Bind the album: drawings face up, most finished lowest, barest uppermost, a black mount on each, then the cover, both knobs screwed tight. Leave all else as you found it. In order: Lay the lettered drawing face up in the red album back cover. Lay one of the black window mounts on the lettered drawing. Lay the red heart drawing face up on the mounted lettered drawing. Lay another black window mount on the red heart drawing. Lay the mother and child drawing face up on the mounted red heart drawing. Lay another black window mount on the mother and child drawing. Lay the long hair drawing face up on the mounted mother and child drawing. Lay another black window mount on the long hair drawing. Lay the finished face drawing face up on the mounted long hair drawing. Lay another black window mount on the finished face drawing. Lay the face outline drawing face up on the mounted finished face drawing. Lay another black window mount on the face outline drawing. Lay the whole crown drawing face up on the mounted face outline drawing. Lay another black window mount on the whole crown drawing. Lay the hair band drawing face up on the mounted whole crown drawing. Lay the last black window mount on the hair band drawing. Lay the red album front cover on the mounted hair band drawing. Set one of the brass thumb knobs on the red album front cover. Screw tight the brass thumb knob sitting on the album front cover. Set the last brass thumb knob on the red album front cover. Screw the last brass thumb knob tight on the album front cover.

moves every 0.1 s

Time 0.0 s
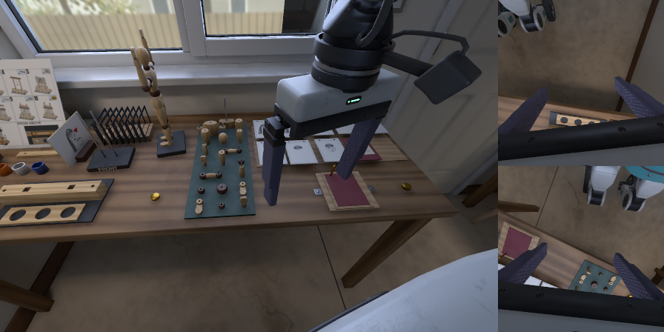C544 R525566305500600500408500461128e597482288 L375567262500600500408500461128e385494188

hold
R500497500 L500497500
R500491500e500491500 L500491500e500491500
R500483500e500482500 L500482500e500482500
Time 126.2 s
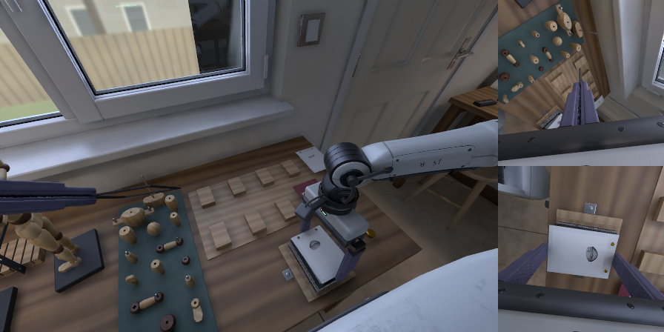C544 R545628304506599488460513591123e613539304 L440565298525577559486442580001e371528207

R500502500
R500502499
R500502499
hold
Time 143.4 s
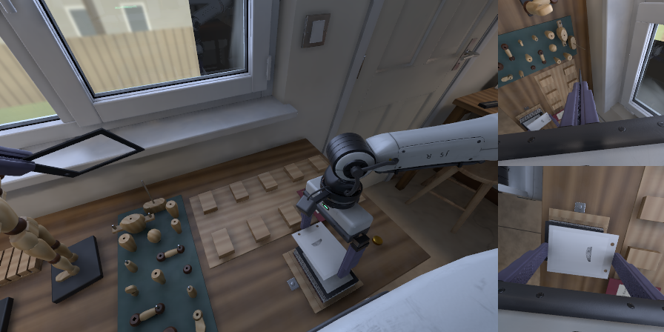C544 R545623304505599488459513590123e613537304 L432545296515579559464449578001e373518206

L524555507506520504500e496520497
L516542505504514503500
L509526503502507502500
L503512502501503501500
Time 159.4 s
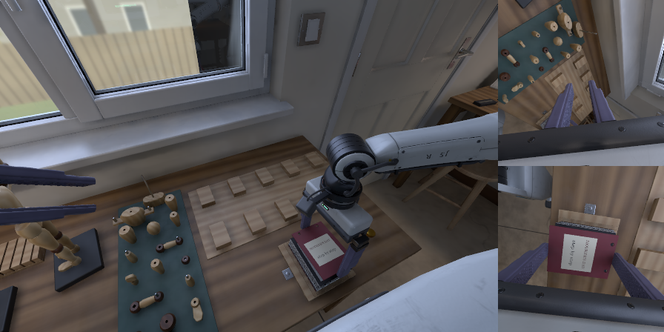C544 R545624304505599489459513590123e613537304 L440565299525577559485443581029e371526206

hold
hold
hold
R500501500
R500503500
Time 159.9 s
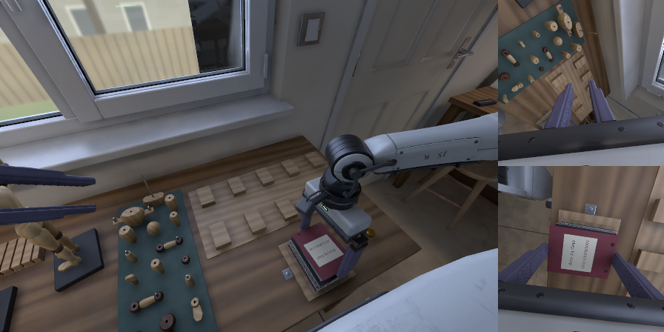C544 R545624304506599488459513590123e613537304 L440565299525577559485443581029e371526206

R500507501e497498501
R500509501
R500506501
R500503500
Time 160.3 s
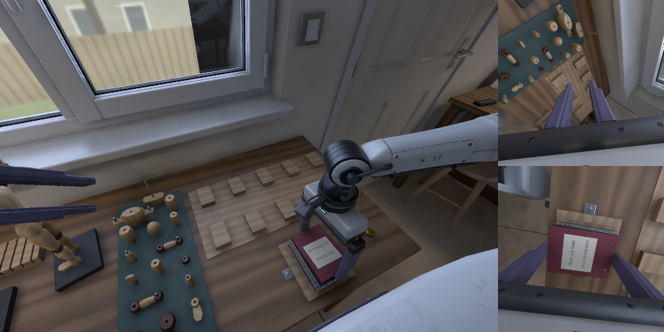C544 R545627305506599488459513590123e612537305 L440565299525577559485443581029e371526206

R500502499
R500502499501500501500
R500504500504500502500
R500506500508500503500
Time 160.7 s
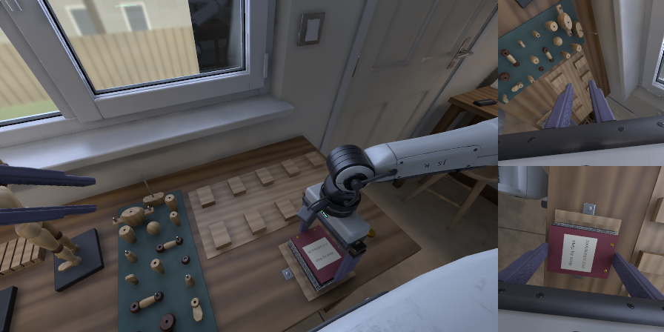C544 R545629304503600493459508591123e613537304 L440565299525577559485443581029e371526206

R500505499508500503500
R500504500505500503500
hold
R500501500
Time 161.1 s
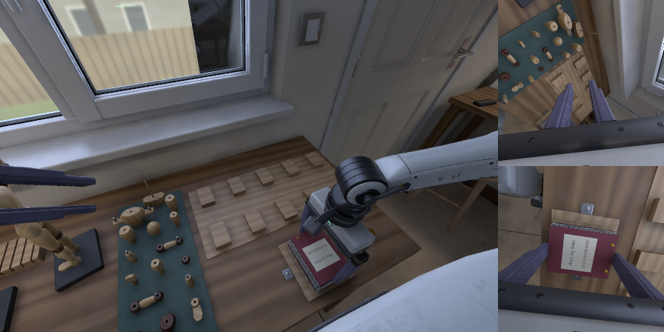C544 R545630304500600499459501591123e616538301 L440565299525577559485443581029e371526206

hold
hold
R500501500501500500510
hold
hold
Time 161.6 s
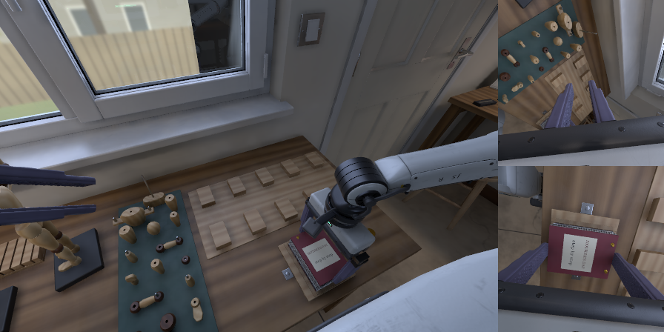C544 R545630304500600500459500591123e616538301 L440565299525577559485443581029e371526206

hold
hold
hold
R501496500500500500460
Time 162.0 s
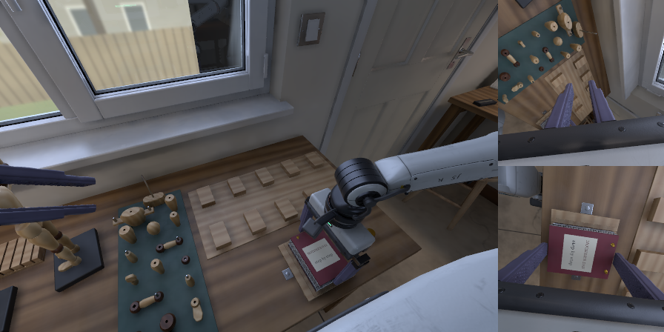C544 R545630304500600500459500591128e616539301 L440565299525577559485443581029e371526206

R503489501500500500460
R512484506500500500460
R527483512
R540487517
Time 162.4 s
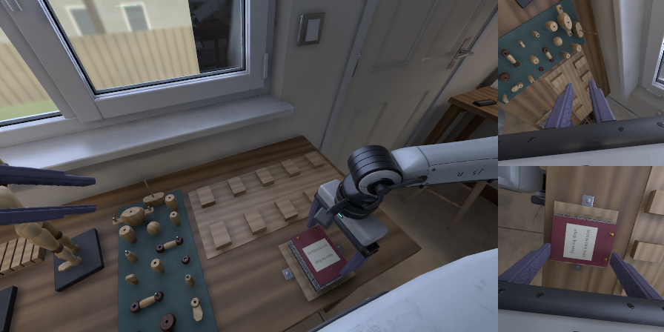C544 R551624307500600500459500591105e622538293 L440565299525577559485443581029e371526206

R548494521500500500460
R551499522500500500460
R552501522500500499477
R550502521e510506469
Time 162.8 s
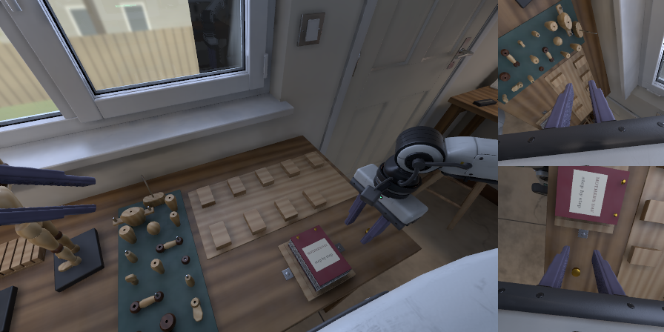C544 R572623316499600500459500591044e632540273 L440565299525577559485443581029e371526206

R547504520e506507477
R537510516
R524518510
R512522505
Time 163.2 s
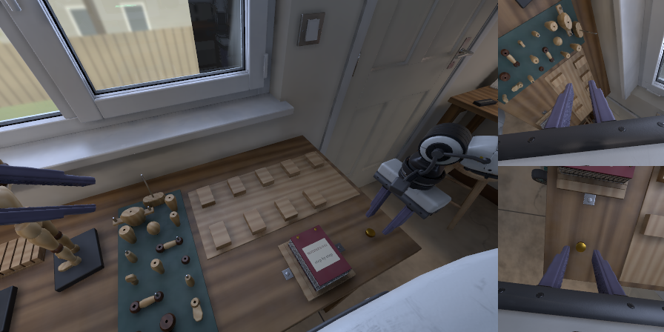C544 R588627323500600499459500591044e634541267 L440565299525577559485443581029e371526206

R504521502
R500516501
R499509500
R500504500
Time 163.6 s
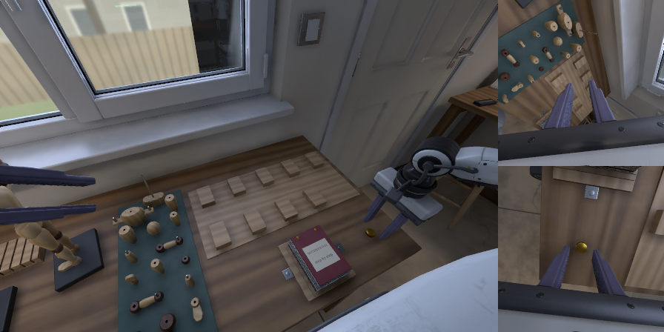C544 R589634324500600500459500591044e634541269 L440565299525577559485443581029e371526206

hold
hold
hold
R498504499500500500494
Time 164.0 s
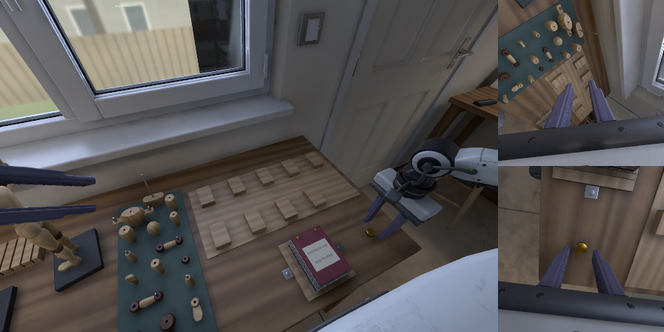C544 R589635324500600500459500591044e634541269 L440565299525577559485443581029e371526206

R497509499
R498513499
R499516500
R500513500
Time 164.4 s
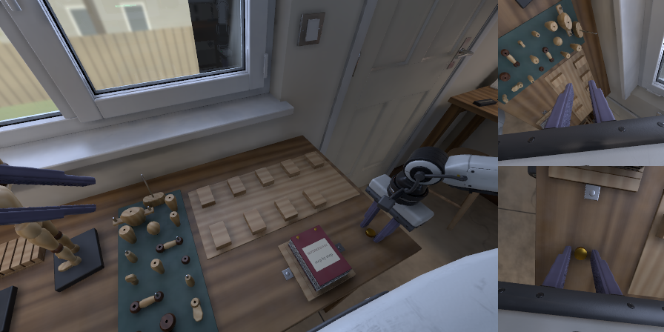C544 R589641323500600500459500591038e633540272 L440565299525577559485443581029e371526206

R500507500500500501476
R500502500
R500501500
hold
R500500500
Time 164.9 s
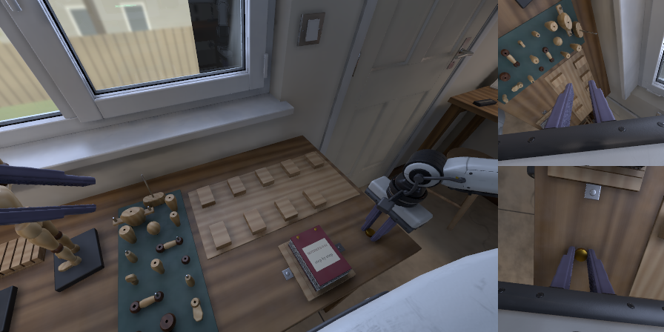C544 R589642323500600500459500591024e633540273 L440565299525577559485443581029e371526206

R500494500
R500485500500498500500
R500469500500488499500e504504485
R499456500500476499500
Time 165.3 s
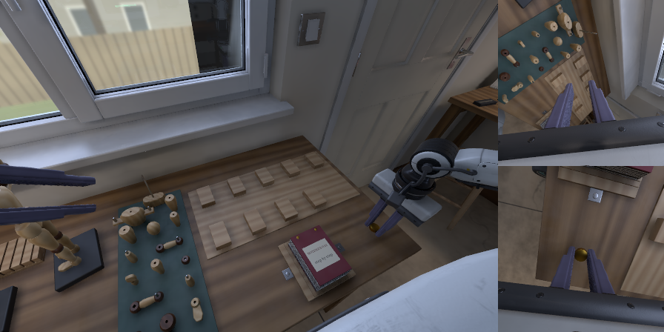C544 R588632323500600500448500585024e634541269 L440565299525577559485443581029e371526206

R493461499500465500500
R484474498499457500500
R467488497499453499500
R452497496500452500500
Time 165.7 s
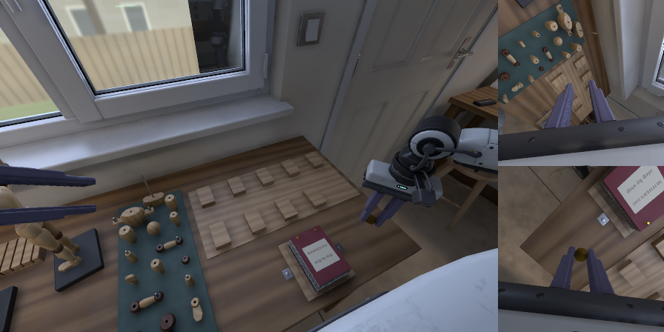C544 R578622322500600500407500536024e633540271 L440565299525577559485443581029e371526206

R444500496500453500500
R443500495500453500500
R445500496500453501500
R451501496500453501500e472493542 Le500501500
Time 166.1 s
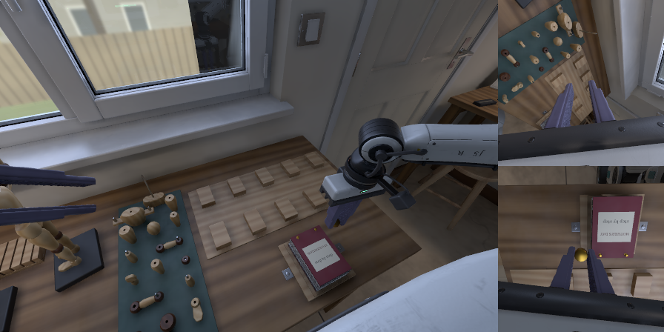C544 R557622321501600500403501474024e623538291 L440565299525577559485443581029e371526206

R465504497500453501500e476493531
R479506498500455501500
R490507499500465501500
R497505500500477500500
